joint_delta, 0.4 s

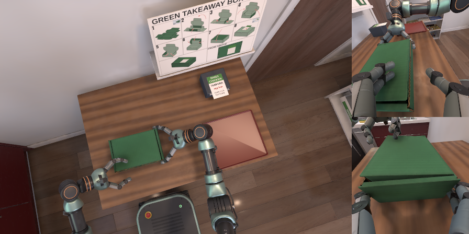R joints 22 9 74 68 -93 4, 541 -106 40, 3 86 -51, 100 -3 0, 126, tips 0 -83 140, 12 85 139, -12 82 142. L joints 6 6 104 67 -93 8, 462 61 96, 9 -87 -48, -98 1 -20, 65, tips 0 41 146, 12 -40 146, -12 -41 147. Torso joints 753. Base. Camera 423 -159 1147, 20 -5 -98, -25 -97 0

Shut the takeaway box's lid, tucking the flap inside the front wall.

R499500502500502502500t500513505i500497502m500479507 L498498497498500497497t500500500i500500500m500507499 B500500500
